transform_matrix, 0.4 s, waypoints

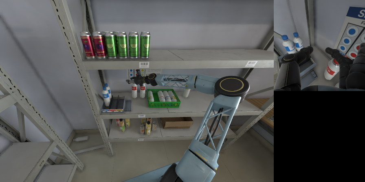R 878 18 1208, 76 58 -29, 60 -80 0, 40, tips 0 -32 176, 30 124 157, 0 31 178, -30 122 159. Base. Head -15 34. Camera 25 180 1650, 80 -22 -56, -27 -96 0
matrix: 0.232 0.602 0.764 0.878 0.179 -0.798 0.575 0.018 0.956 0.004 -0.293 1.208; gripper: 0.040; thumb: 0.000 -0.032 0.176; index: 0.030 0.124 0.157; middle: 0.000 0.031 0.178; ring: -0.030 0.122 0.159
base: 0.000 0.000 0.000
head: -0.270 0.594

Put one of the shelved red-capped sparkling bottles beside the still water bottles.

matrix: 0.276 0.430 0.860 0.892 0.139 -0.903 0.407 -0.149 0.951 0.007 -0.309 1.207; ring: -0.030 0.126 0.155
